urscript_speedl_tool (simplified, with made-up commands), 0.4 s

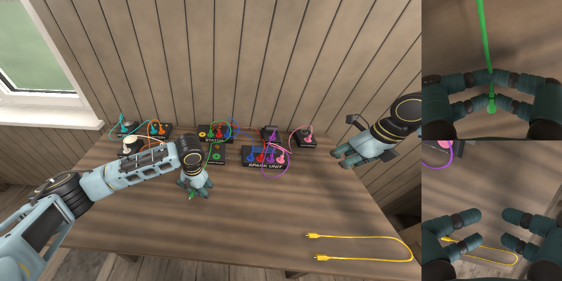R 410 383 314, -5 98 17, 96 1 26, 22, tips 19 -19 109, 19 19 109, -19 19 109, -19 -20 109. L -52 521 301, 1 100 4, 90 1 -44, 0, tips 19 4 106, 19 -5 106, -19 -11 107, -19 11 107. Base. Camera 527, 0 68 74, 100 0 0

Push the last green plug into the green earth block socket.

right: speedl(in_tool([0.000, 0.000, 0.000, 0.00, 0.00, 0.00]), a=5)
right: rq_move(206)
right: set_thumb([0.000, 0.000, 0.000])
right: set_index([0.000, 0.000, 0.000])
right: set_middle([0.000, 0.000, 0.000])
right: set_ring([0.000, 0.000, 0.000])
left: speedl(in_tool([0.083, 0.008, -0.177, -0.12, 0.92, 0.11]), a=5)
left: rq_move(255)
left: set_thumb([0.000, 0.000, 0.000])
left: set_index([0.000, 0.000, 0.000])
left: set_middle([0.000, 0.000, 0.000])
left: set_ring([0.000, 0.000, 0.000])
set_base([0.000, 0.000, 0.000])
